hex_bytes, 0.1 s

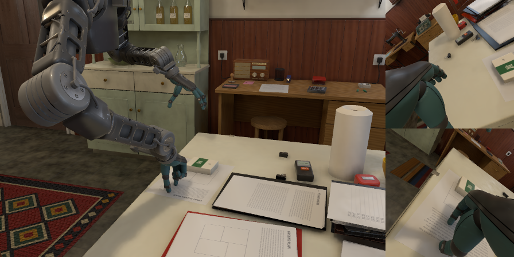R -69 525 990, 1 100 0, 40 0 92, 21, tips 15 21 124, 16 70 125, 6 43 74, -10 41 66. L -29 358 1345, -1 100 1, -98 -1 18, 96, tips 15 23 117, 21 -117 118, 4 -118 119, -12 -118 115. Base. Camera 539, 0 32 95, 100 1 0

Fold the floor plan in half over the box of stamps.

8057FD7F5800800800C88800800800800800800800800800800800800800800800800800800017800800800800800800800800800800800800800800800
